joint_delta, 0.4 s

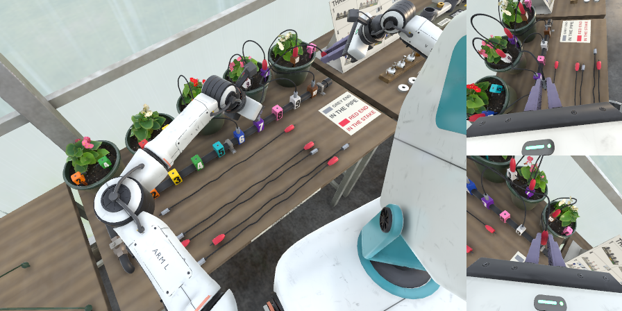R joints 83 58 -66 79 -99 65 -26, 675 -366 231, 64 19 -74, 60 -74 32, 17. L joints 100 22 -91 84 -86 57 -1, 586 -42 214, 33 -49 -81, -88 -46 -9, 13. Torso joints 378. Base. Camera 72 192 813, 54 -14 -83, -41 -90 -12

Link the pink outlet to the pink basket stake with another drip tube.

R479449532387482378565483 L425411512378434345515487 B500500500
